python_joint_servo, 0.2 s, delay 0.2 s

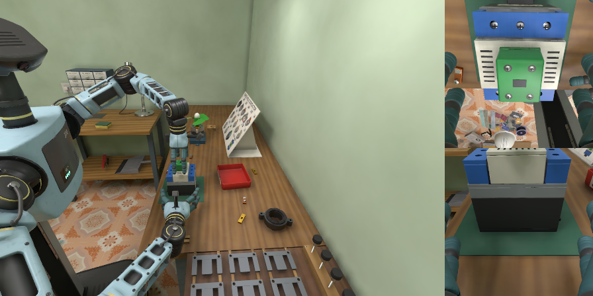R joints 36 59 -67 111 -23 25 165, 437 -39 54, 25 96 -14, 97 -25 0, 112, tips 19 -66 131, 19 66 131, -19 66 131, -19 -66 131. L joints 119 22 -114 95 -64 77 -40, 462 58 138, 0 0 -100, -26 -97 -1, 106, tips 19 61 131, 19 -61 131, -19 -61 131, -19 61 131. Torso joints 609. Base. Camera 375 -644 582, 31 82 -48, 94 -34 3
right.servo_j([0.633, 1.037, -1.175, 1.937, -0.403, 0.440, 2.882])
right.gripper.move(0.112)
right.move_thumb(0.019, -0.066, 0.131)
right.move_index(0.019, 0.066, 0.131)
right.move_middle(-0.019, 0.066, 0.131)
right.move_ring(-0.019, -0.066, 0.131)
left.servo_j([2.076, 0.392, -1.981, 1.666, -1.124, 1.349, -0.705])
left.gripper.move(0.106)
left.move_thumb(0.019, 0.061, 0.131)
left.move_index(0.019, -0.061, 0.131)
left.move_middle(-0.019, -0.061, 0.131)
left.move_ring(-0.019, 0.061, 0.131)
torso.move(0.609)
base.move(0.000, 0.000, 0.000)

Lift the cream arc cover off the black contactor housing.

right.servo_j([0.646, 1.019, -1.189, 1.935, -0.414, 0.424, 2.892])
left.servo_j([2.065, 0.399, -1.986, 1.676, -1.135, 1.331, -0.710])
